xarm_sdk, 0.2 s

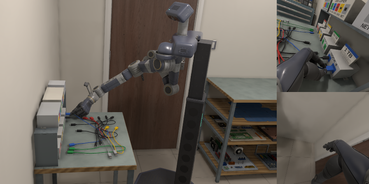R 388 -280 134, 0 0 -100, 100 0 0, 96, tips 15 -12 123, 21 106 124, 4 106 125, -13 107 122, -28 104 102. L 611 331 37, 71 46 -54, 54 -84 0, 0, tips 14 -40 124, 16 -55 126, 6 -45 65, -10 -41 58, -21 -41 52. Base. Camera -224 1760 834, 26 -90 -36, -95 -30 8
right.set_servo_cartesian([388.3, -280.3, 133.6, 179.9, -0.2, 90.0])
right.set_gripper_position(850)
right.move_thumb(14.9, -12.0, 123.1)
right.move_index(21.1, 105.7, 124.2)
right.move_middle(4.0, 106.3, 125.3)
right.move_ring(-12.5, 106.7, 121.6)
right.move_little(-28.2, 104.4, 102.2)
left.set_servo_cartesian([611.0, 331.1, 36.5, 179.9, -57.3, 32.9])
left.set_gripper_position(0)
left.move_thumb(13.7, -40.2, 123.7)
left.move_index(16.1, -54.7, 126.4)
left.move_middle(6.2, -44.7, 64.6)
left.move_ring(-9.9, -41.4, 57.8)
left.move_little(-21.4, -41.2, 52.3)
base.move(0.0, 0.0, 0.0)

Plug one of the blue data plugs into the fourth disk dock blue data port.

right.set_servo_cartesian([389.1, -280.1, 133.3, 180.0, -0.1, 90.0])
left.set_servo_cartesian([621.9, 329.8, 36.1, 179.7, -57.4, 32.5])
left.move_thumb(17.1, -57.3, 116.4)
left.move_index(20.0, -32.2, 116.7)
left.move_middle(6.2, -44.5, 63.4)
left.move_ring(-9.9, -41.9, 56.9)
left.move_little(-21.2, -40.9, 52.5)
